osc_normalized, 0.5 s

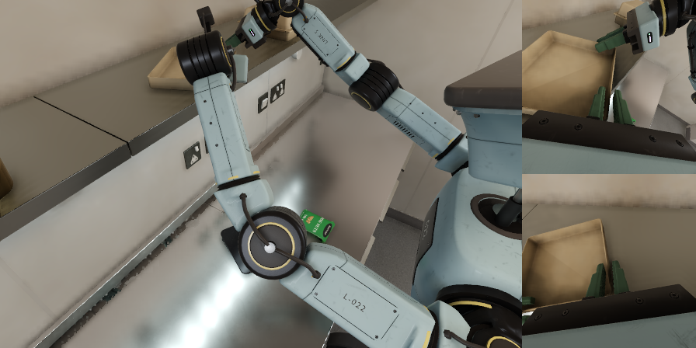R 698 -163 1630, 72 32 -61, 41 -91 0, 14. L 604 -44 1631, 36 -79 -49, -91 -41 0, 16. Camera 228 498 1917, 34 -66 -66, -88 -48 3

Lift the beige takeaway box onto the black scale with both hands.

[0.003, -0.003, -0.004, 0.000, 0.000, 0.000, 0.85, 0.000, -0.003, -0.003, -0.004, 0.012, 0.008, 0.89]
